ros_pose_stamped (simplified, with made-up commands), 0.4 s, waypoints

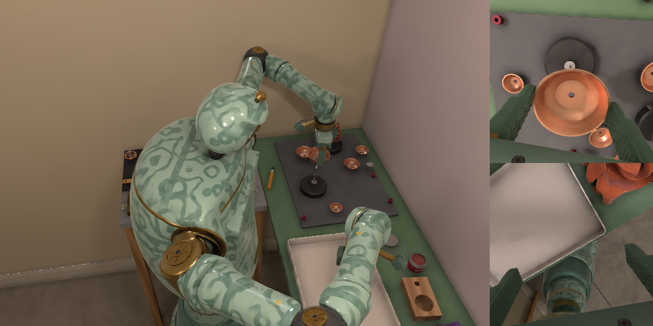R 395 -116 263, 0 0 -100, 0 -100 0, 110. L 296 412 185, 0 1 -100, -18 98 1, 75. Base. Camera 247 -686 1168, -14 71 -69, 98 19 0
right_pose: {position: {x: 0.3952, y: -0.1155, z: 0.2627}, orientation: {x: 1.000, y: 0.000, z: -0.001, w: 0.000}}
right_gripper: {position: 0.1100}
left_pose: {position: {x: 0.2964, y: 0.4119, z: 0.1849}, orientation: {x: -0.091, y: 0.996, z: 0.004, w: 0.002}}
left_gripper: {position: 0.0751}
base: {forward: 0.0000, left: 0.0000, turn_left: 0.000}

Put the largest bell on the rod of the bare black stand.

right_pose: {position: {x: 0.3950, y: -0.1159, z: 0.2629}, orientation: {x: 1.000, y: 0.000, z: 0.000, w: 0.000}}
left_pose: {position: {x: 0.2950, y: 0.4111, z: 0.1680}, orientation: {x: -0.090, y: 0.996, z: 0.004, w: 0.004}}
left_gripper: {position: 0.0690}
base: {forward: 0.0001, left: 0.0000, turn_left: 0.000}
